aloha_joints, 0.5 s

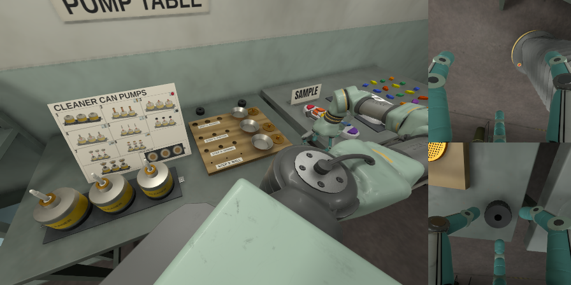R joints 92 128 -107 88 -116 87 -103, 25 -715 30, 0 0 -100, -78 -62 0, 69, tips 0 -43 146, 37 21 146, -37 21 147. L joints 95 84 -80 134 -123 125 -64, 301 382 188, 0 0 -100, 33 -95 0, 142, tips 0 82 147, 71 -41 147, -71 -41 147. Torso joints 448. Base. Head -50 48. Camera 72 -62 569, 43 -51 -74, -77 -64 0
[1.661, 1.467, -1.404, 2.341, -2.141, 2.175, -1.109, 1.00, 0.000, 0.082, 0.147, 0.071, -0.041, 0.147, -0.071, -0.041, 0.147, 1.599, 2.239, -1.876, 1.544, -2.029, 1.527, -1.805, 0.49, 0.000, -0.043, 0.146, 0.037, 0.021, 0.146, -0.037, 0.021, 0.147, 0.448, 0.000, 0.000, 0.000, -0.877, 0.836]

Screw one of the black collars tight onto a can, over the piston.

[1.658, 1.468, -1.405, 2.342, -2.142, 2.171, -1.107, 1.00, 0.000, 0.082, 0.147, 0.071, -0.041, 0.147, -0.071, -0.041, 0.147, 1.683, 2.231, -1.983, 1.522, -2.054, 1.473, -1.779, 0.36, 0.000, -0.034, 0.146, 0.030, 0.018, 0.146, -0.028, 0.016, 0.147, 0.449, 0.000, 0.000, 0.000, -0.877, 0.836]
